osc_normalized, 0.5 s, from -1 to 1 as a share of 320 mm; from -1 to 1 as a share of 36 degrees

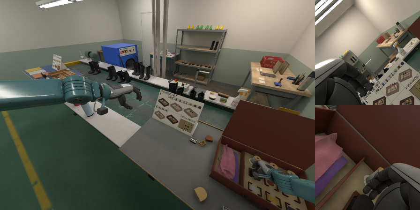R 360 -586 62, 6 -4 -100, 84 -54 7, 51, tips 15 14 124, 21 80 125, 4 80 125. L 500 108 474, 31 -28 -91, -66 62 -42, 41, tips 15 -19 124, 21 -75 125, 4 -75 125. Base. Head 0 37. Camera 102 0 762, 80 0 -60, 0 -100 0

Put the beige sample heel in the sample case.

[-0.001, 0.001, 0.080, 0.000, 0.000, 0.000, -0.07, 0.000, 0.000, 0.000, 0.000, 0.000, 0.000, 0.000, 0.000, 0.000, 0.000, 0.000, 0.000, 0.000, 0.000, 0.000, 0.13, 0.000, 0.000, 0.000, 0.000, 0.000, 0.000, 0.000, 0.000, 0.000, 0.000, 0.000, 0.000, 0.000, 0.000]
